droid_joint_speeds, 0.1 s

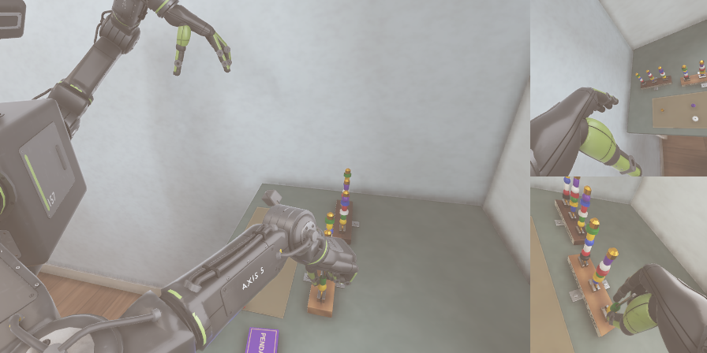R joints 75 49 -78 87 69 -53 34, 598 -222 75, -3 17 -98, 99 17 0, 8, tips 15 29 125, 16 62 126, 7 44 70, -10 41 62, -22 40 56. L joints 137 39 -89 101 -81 96 -118, 425 141 438, 0 0 -100, -100 0 0, 96, tips 15 12 123, 21 -106 124, 4 -106 125, -13 -107 122, -28 -104 102. Torso joints 369. Base. Camera 393 -632 544, 19 86 -47, 97 -24 -4

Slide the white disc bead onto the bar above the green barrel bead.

[0.00, 0.00, 0.00, 0.00, 0.00, 0.00, 0.00, 0.90, 0.000, 0.018, -0.011, 0.000, 0.000, 0.000, 0.000, 0.000, 0.015, -0.010, -0.001, 0.015, 0.000, 0.000, 0.000, 0.00, 0.00, 0.00, 0.00, 0.00, 0.00, 0.00, 0.00, 0.000, 0.000, 0.000, 0.000, 0.000, 0.000, 0.000, 0.000, 0.000, 0.000, 0.000, 0.000, 0.000, 0.000, 0.000, 0.000, 0.000, 0.000, 0.00]
